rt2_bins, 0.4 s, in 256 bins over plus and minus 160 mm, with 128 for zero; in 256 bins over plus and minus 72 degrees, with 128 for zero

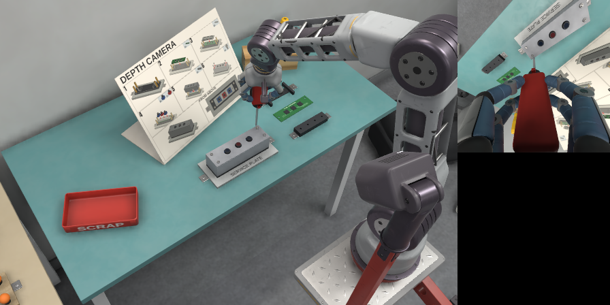R 795 36 232, 28 -18 -94, 56 83 1, 31, tips 19 -22 146, 18 26 146, -18 30 146, -18 -21 146. Camera 92 653 1150, 50 -36 -79, -59 -81 0

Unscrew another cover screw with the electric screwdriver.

0 129 186 130 128 128 128 221 128 128 128 128 128 128 128 128 128 128 128 128
